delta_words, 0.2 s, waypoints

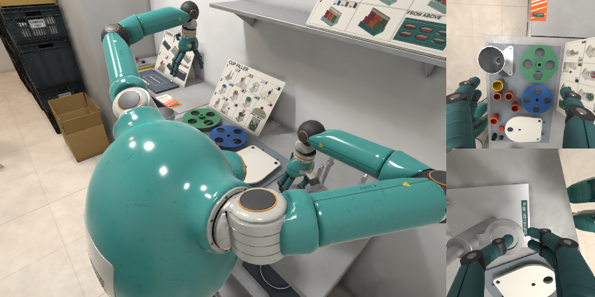R 256 609 556, 0 100 0, -94 0 -35, 22, tips 0 -21 145, 12 19 146, -12 19 146. L -140 413 1089, -8 99 9, 77 1 64, 126, tips 0 75 145, 12 -74 147, -12 -74 147. Base. Camera 748, 3 62 79, 100 -4 0

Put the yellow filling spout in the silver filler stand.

R up 17 near 1 tipaway 0 open 1t500499500i500501500m500501500 L up 1 tipaway 0 B500500500
